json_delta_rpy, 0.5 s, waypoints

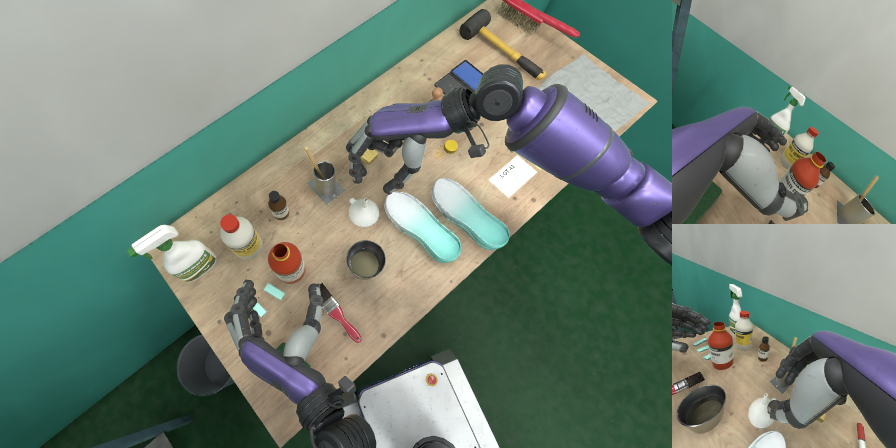R 838 -49 154, -22 36 -91, 72 68 9, 52, tips 27 43 218, 42 122 219, 11 121 219, -17 70 116, -37 69 105. L 657 262 145, 85 -35 -39, -38 -92 0, 123, tips 26 -7 218, 37 -156 219, 7 -156 219, -22 -157 213, -48 -154 192. Camera 467 182 996, 33 -11 -94, -36 -93 -2

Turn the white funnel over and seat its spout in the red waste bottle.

{"right": {"position": {"x": -10.3, "y": 16.9, "z": -44.5}, "rotation": {"roll": 0.2, "pitch": -0.3, "yaw": -9.3}, "grip": 0.21, "thumb": {"thumb_x": -0.6, "thumb_y": 9.4, "thumb_z": 0.0}, "index": {"index_x": 0.0, "index_y": -7.5, "index_z": 0.0}, "middle": {"middle_x": 0.0, "middle_y": -9.4, "middle_z": 0.0}, "ring": {"ring_x": 0.0, "ring_y": 0.2, "ring_z": 0.5}, "little": {"little_x": 0.0, "little_y": 0.0, "little_z": -0.2}}, "left": {"position": {"x": 54.9, "y": -18.6, "z": -28.9}, "rotation": {"roll": 0.0, "pitch": 0.1, "yaw": 0.1}, "grip": 0.63, "thumb": {"thumb_x": 0.0, "thumb_y": -9.1, "thumb_z": 0.0}, "index": {"index_x": 0.0, "index_y": 9.3, "index_z": 0.0}, "middle": {"middle_x": 0.0, "middle_y": 9.3, "middle_z": 0.0}, "ring": {"ring_x": 0.1, "ring_y": 9.3, "ring_z": 0.0}, "little": {"little_x": -0.6, "little_y": 6.2, "little_z": -1.0}}}
